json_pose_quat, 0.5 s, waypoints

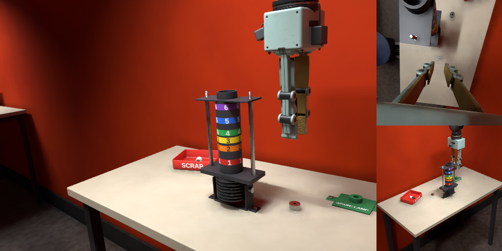R 937 79 204, -2 1 -100, 100 -1 -2, 36. Camera 296 -209 378, 71 67 -22, 67 -73 -9
{"arm": {"position": [0.937, 0.079, 0.204], "rotation": [0.008, -0.709, -0.705, 0.004], "gripper": 0.036}}

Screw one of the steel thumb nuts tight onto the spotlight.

{"arm": {"position": [0.938, 0.081, 0.028], "rotation": [-0.001, -0.709, -0.705, 0.001]}}
